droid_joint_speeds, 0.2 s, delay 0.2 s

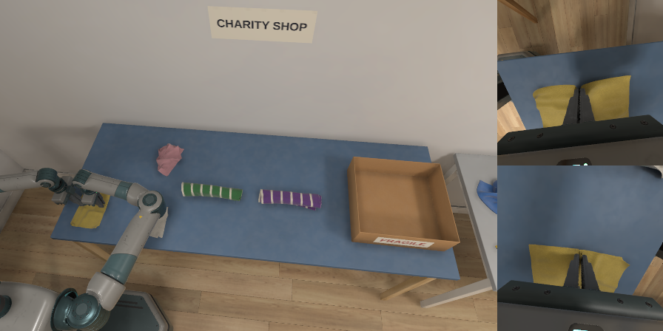R joints 87 17 -87 98 88 -85 -12, 578 22 840, -1 12 -99, -100 -4 0, 7. L joints 93 36 -95 108 92 -79 -16, 575 125 839, 0 -12 -99, 100 3 0, 2. Torso joints 594. Base. Camera 3 -807 2245, 53 7 -85, 10 -99 -2

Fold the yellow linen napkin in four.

[0.00, 0.00, 0.00, 0.00, 0.00, 0.00, 0.00, 0.96, 0.00, 0.00, 0.00, 0.00, 0.00, 0.00, 0.00, 0.96, 0.000, 0.000, 0.000, 0.00]
